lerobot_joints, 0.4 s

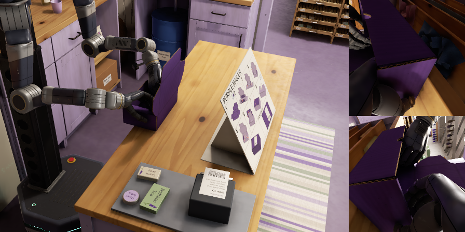R joints 48 16 -45 90 67 -64 -108, 534 -122 961, 66 19 -72, 1 96 27, 41, tips 15 17 124, 21 76 125, 4 71 125, -12 71 121, -27 75 110. L joints 21 11 -30 91 36 -57 -104, 542 84 921, 72 8 -69, -1 100 10, 4, tips 15 -38 124, 21 -58 123, 4 -57 126, -12 -56 122, -27 -57 109. Torso joints 687. Base. Camera 983 -1215 1810, -24 77 -59, 94 33 4
{"right_j1.pos": 47.9, "right_j2.pos": 15.6, "right_j3.pos": -45.4, "right_j4.pos": 90.0, "right_j5.pos": 67.0, "right_j6.pos": -64.4, "right_j7.pos": -107.7, "right_grip.pos": 43, "right_thumb_x.pos": 14.9, "right_thumb_y.pos": 17.4, "right_thumb_z.pos": 124.3, "right_index_x.pos": 20.5, "right_index_y.pos": 76.3, "right_index_z.pos": 125.3, "right_middle_x.pos": 4.2, "right_middle_y.pos": 70.7, "right_middle_z.pos": 125.3, "right_ring_x.pos": -12.5, "right_ring_y.pos": 71.3, "right_ring_z.pos": 121.5, "right_little_x.pos": -27.2, "right_little_y.pos": 75.4, "right_little_z.pos": 109.5, "left_j1.pos": 20.7, "left_j2.pos": 11.2, "left_j3.pos": -30.1, "left_j4.pos": 91.3, "left_j5.pos": 36.3, "left_j6.pos": -57.4, "left_j7.pos": -103.7, "left_grip.pos": 4, "left_thumb_x.pos": 14.5, "left_thumb_y.pos": -38.3, "left_thumb_z.pos": 123.5, "left_index_x.pos": 20.6, "left_index_y.pos": -57.5, "left_index_z.pos": 123.2, "left_middle_x.pos": 3.9, "left_middle_y.pos": -57.1, "left_middle_z.pos": 125.6, "left_ring_x.pos": -12.1, "left_ring_y.pos": -56.2, "left_ring_z.pos": 122.0, "left_little_x.pos": -27.4, "left_little_y.pos": -57.3, "left_little_z.pos": 109.2, "t1.pos": 687.1, "forward.pos": 0.0, "left.pos": 0.0, "turn_left.pos": 0.0}

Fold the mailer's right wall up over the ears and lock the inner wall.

{"right_j1.pos": 48.3, "right_j2.pos": 15.1, "right_j3.pos": -50.1, "right_j4.pos": 92.6, "right_j5.pos": 55.5, "right_j6.pos": -61.1, "right_j7.pos": -106.4, "right_grip.pos": 40, "right_thumb_x.pos": 14.9, "right_thumb_y.pos": 19.0, "right_thumb_z.pos": 124.3, "right_index_x.pos": 21.5, "right_index_y.pos": 76.3, "right_index_z.pos": 125.3, "right_middle_x.pos": 4.2, "right_middle_y.pos": 66.9, "right_middle_z.pos": 125.4, "right_ring_x.pos": -12.5, "right_ring_y.pos": 67.2, "right_ring_z.pos": 121.5, "right_little_x.pos": -27.2, "right_little_y.pos": 69.1, "right_little_z.pos": 109.5, "left_j1.pos": 21.3, "left_j2.pos": 10.6, "left_j3.pos": -29.9, "left_j4.pos": 90.7, "left_j5.pos": 38.2, "left_j6.pos": -56.7, "left_j7.pos": -106.3, "left_grip.pos": 0, "left_thumb_x.pos": 16.8, "left_thumb_y.pos": -66.1, "left_thumb_z.pos": 109.8, "left_index_x.pos": 20.3, "left_index_y.pos": -49.4, "left_index_z.pos": 120.2, "left_middle_x.pos": 4.5, "left_middle_y.pos": -48.3, "left_middle_z.pos": 121.4, "left_ring_x.pos": -11.5, "left_ring_y.pos": -51.3, "left_ring_z.pos": 120.1, "left_little_x.pos": -27.5, "left_little_y.pos": -57.3, "left_little_z.pos": 109.2, "t1.pos": 686.1, "forward.pos": 0.0, "left.pos": 0.0, "turn_left.pos": 0.0}
